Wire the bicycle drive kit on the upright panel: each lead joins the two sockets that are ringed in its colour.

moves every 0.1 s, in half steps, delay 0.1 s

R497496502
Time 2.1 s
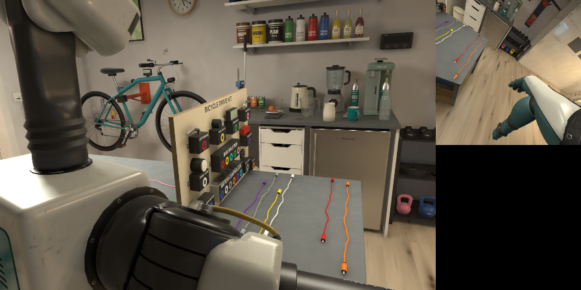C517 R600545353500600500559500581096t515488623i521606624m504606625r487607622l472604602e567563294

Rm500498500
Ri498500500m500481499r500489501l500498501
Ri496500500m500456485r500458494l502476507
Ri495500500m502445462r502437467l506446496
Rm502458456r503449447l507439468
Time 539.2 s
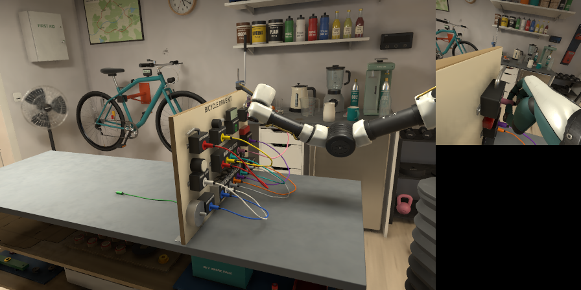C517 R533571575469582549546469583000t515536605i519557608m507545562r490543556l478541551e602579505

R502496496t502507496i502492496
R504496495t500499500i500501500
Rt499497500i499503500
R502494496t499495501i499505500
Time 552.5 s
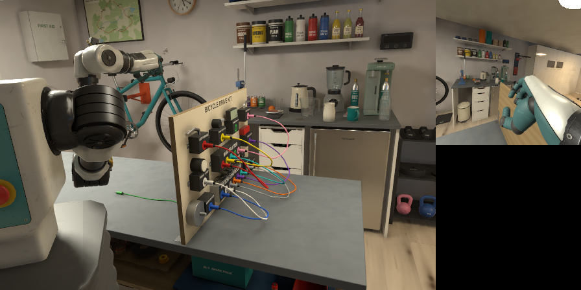C517 R445517514512565575578447534012t517528606i517566608m507543574r490541566l479539560e406575453

R479548527490490503500
R472564535487488505500
R467578543485484507500
R461588547483482506500
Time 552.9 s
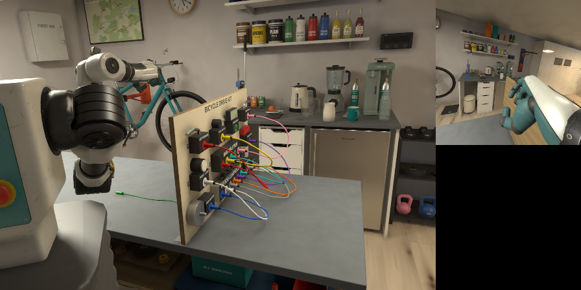C517 R440528520505570572576451542012t517528606i517566608m507543574r490541566l479539560e408580450

R459590548483480506500
R458594546484480508500
R459594545484482508500
R458596544484482508500
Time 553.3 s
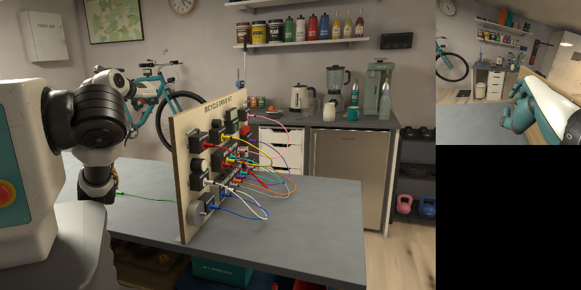C517 R432546530493578563572460557012t517528606i517566608m507543574r490541566l479539560e412587445

R457594542484482508500
R456596540484480508500
R457598537484480508500
R458600535484480508500
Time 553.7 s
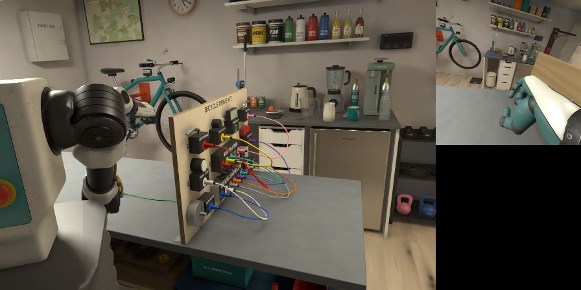C517 R424566538482584552566471570012t517528606i517566608m507543574r490541566l479539560e415591441

R458600532486482508500
R456602528486482508500
R459604525486482508500
R458602520486482508500
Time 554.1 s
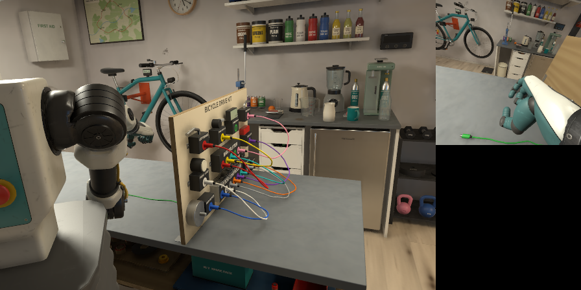C517 R415587545471587539557483580012t517528606i517566608m507543574r490541566l479539560e419594439

R460602515487482510500
R460602508489482509500
R463598501491484508500
R467580496492488507500
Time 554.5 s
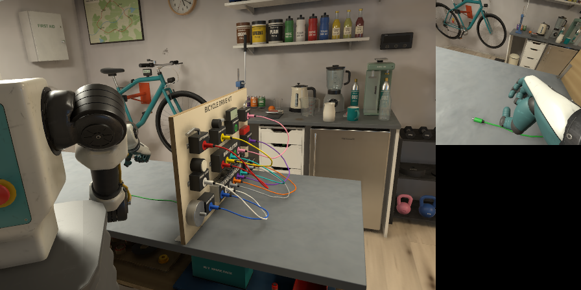C517 R407609548462588527547494588012t517528606i517566608m507543574r490541566l479539560e421596438

R473562493495492508500
R481544492499494505500
R486534492499494503500
R492516495
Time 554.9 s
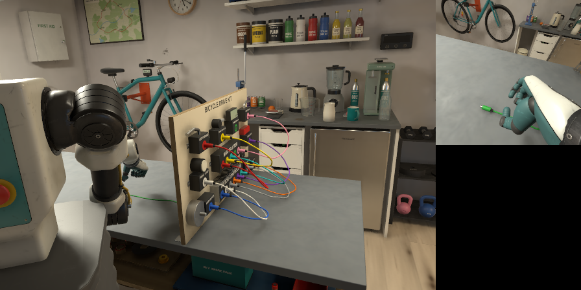C517 R402623547456588520541500591012t517528606i517566608m507543574r490541566l479539560e421597436

hold
hold
R479510508
R459526517
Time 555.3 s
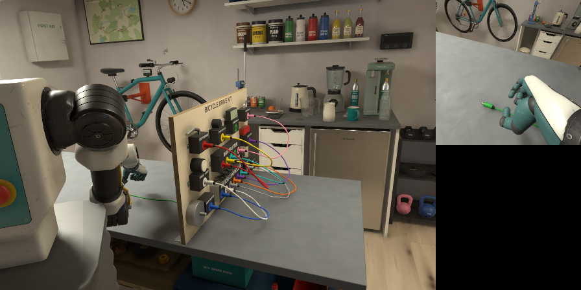C517 R401625547456587520540500592012t517528606i517566608m507543574r490541566l479539560e422597436

R443542522
R445548521500502500500
R461548512
R480542505
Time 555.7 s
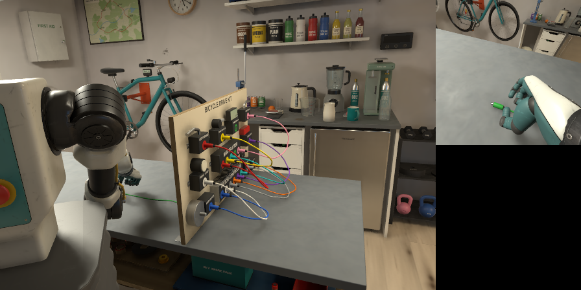C517 R392633551456588519540500592012t517528606i517566608m507543574r490541566l479539560e416593439

R496534498
R498524497
R501516497
R499510498
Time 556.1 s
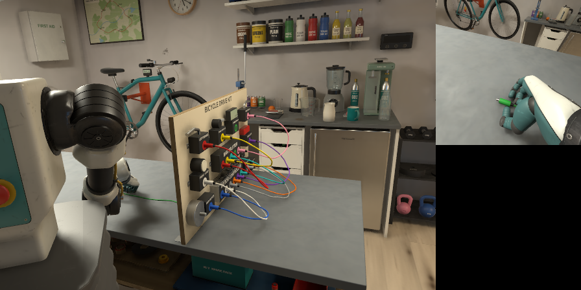C517 R389641552456587520540500591012t517528606i517566608m507543574r490541566l479539560e416592441

R499504498
hold
hold
Rt500504500i500495500
hold
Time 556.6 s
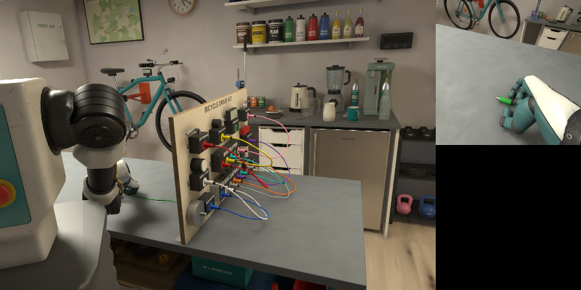C517 R389642552456587520540500591012t517528606i518566608m507543574r490541566l479539560e416592441

hold
Rt500503500i501495500
hold
Ri501495500
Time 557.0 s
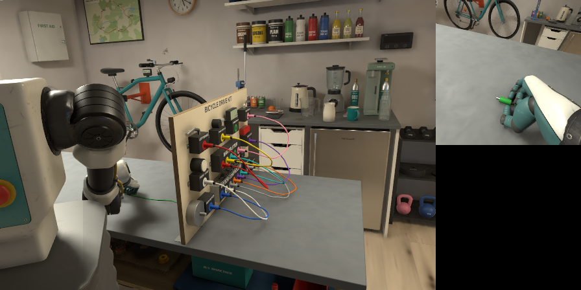C517 R389642552456587520540500591005t518532606i518561608m507543574r490541566l479539560e416592441

Rt499502500i500495500
Rt500499500i500499500
Rt500501499i500498499m500500499r500500499l500500499
Rt501504498i501497497m500500497r500500497l501500497
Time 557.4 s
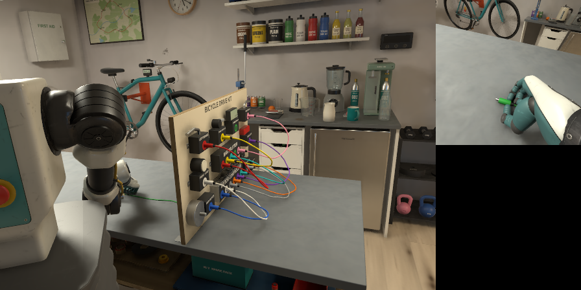C517 R389642552456587520540500591002t518533606i518557608m507543574r490541566l479539560e416592441

Rt501505498i501496497
Rt500505498i501494498m500500497r500500497
Rt500505498m500500497r500500497l501500498
Rm500500497l500500498
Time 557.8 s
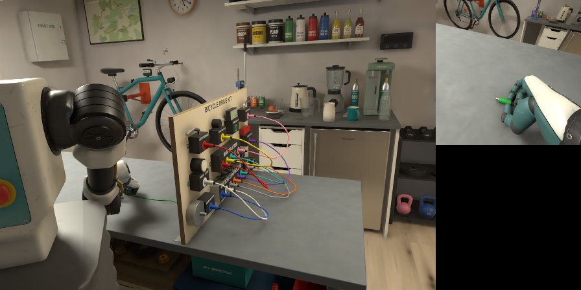C517 R389643552456587520540500591001t518534605i519557607m507543571r490541563l479539557e416592441

Rm500500497r500500497l500500498
Rm500500497r500500497l500500498
R499496498t500508496i501492495m500500497l500501498
R499488498t501509496i502490495m500500497r500501497l500501498
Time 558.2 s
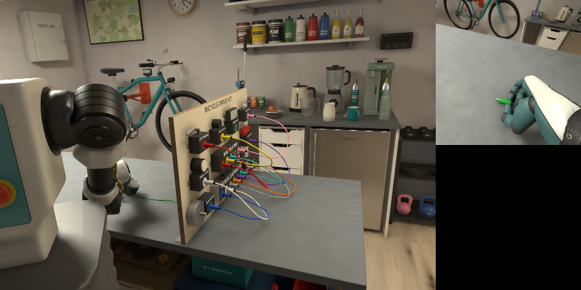C517 R389642552456587520540500591001t518534606i519557608m507544567r490541560l479539554e416592441

R499476498t501510495i502489494m500500497
R499464498t501507497i502492496m500501498l500501498
R502454496t500504499i500495498m500501498r499501498
R510442497500502500500m500501499l500501499
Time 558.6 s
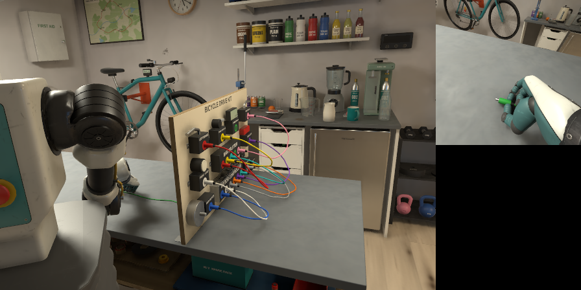C517 R389639552456588520540500591000t518535606i519556608m507544564r491541557l479540552e415592441

R524430497501506502500t500504498r499501499
R542420496503512501500r500501499l500501500
R558414491504516502500
R566408486504518502500
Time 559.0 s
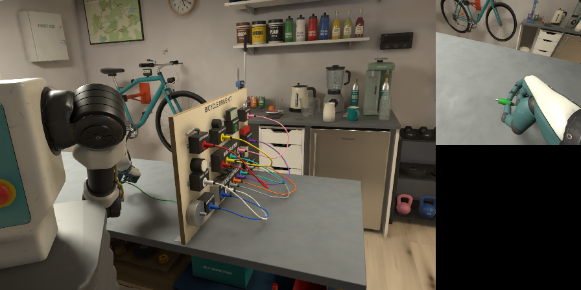C517 R394627552456587522544500590001t517534606i518556608m507545563r490542556l478542551e417593439

R570406484505518504500t501506497i501494496
R570404481505518504500t501507497i501492496
R568406478505518504500t501508496i502492495
R569406475507520503500t501509496i502491495
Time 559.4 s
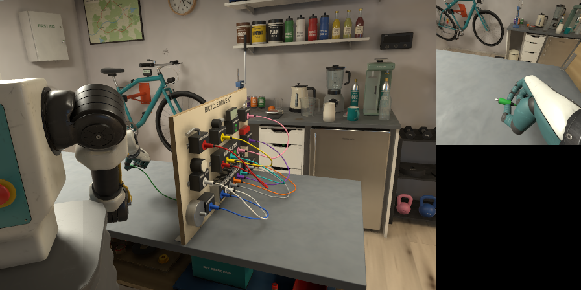C517 R408609549457585530555498583001t518534606i519556608m507545563r490543556l478542551e422596438

R567406472507520503500t501510495i502490494
R565406473508520505500t502511495
R562402472508520505500
R561402470509520507500
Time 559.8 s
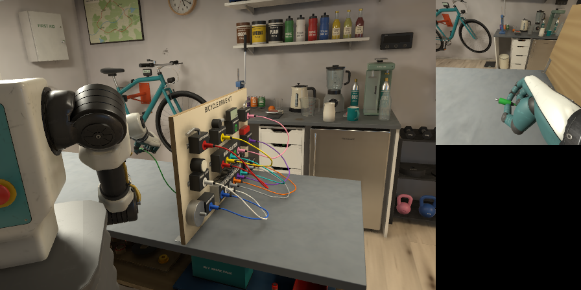C517 R422591545459582540566496575001t517535606i519556608m507545563r490543556l478542551e428597439

R555398472508522509500t501509496
R550394475509522511500t501510495
R538390482510522513500
R524388490512522516500t501506497i501494496
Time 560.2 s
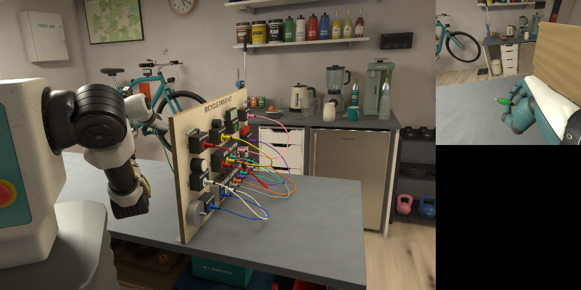C517 R433572540461577550576497564001t518535606i519556608m507545563r490543556l478542551e434594444

R500388504512522523500t501504498i501495497
R474394518512520528500
R451402532510516529500
R437408538510514529500
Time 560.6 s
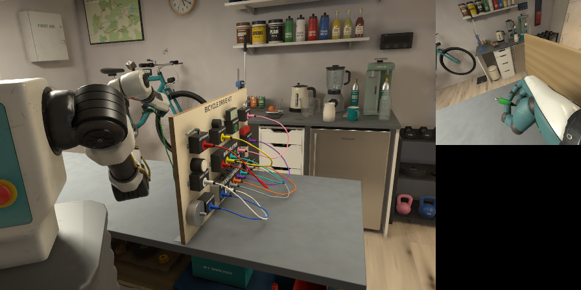C517 R435550541459567562585504552001t518534606i519556608m507545563r490543556l478542551e431585454

R430416542508512528500
R425420542508512528500
R422426542506510526500t500505498
R420430541504510526500t500506497i501493497
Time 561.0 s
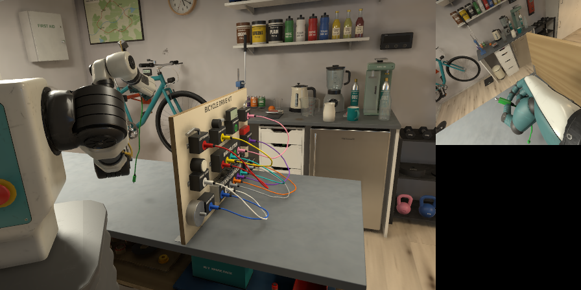C517 R421533550453554569587519545001t518534606i519556608m507545563r490543556l478542551e417570462

R419434539502508522500t501505498i501494497
R423438535501508521500i501495497
R433448528500506516500i501494497
R445458521501504513500i501495497
